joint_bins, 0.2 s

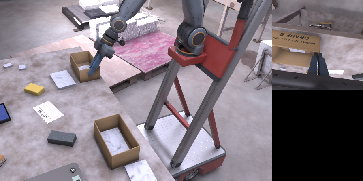R joints 4 12 129 18 7 -22, 619 -33 54, 53 0 -85, -1 100 -1, 4. Torso joints 590. Camera 910 970 729, -39 -70 -60, -89 44 6

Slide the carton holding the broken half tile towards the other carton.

111 127 130 63 126 206 14 128
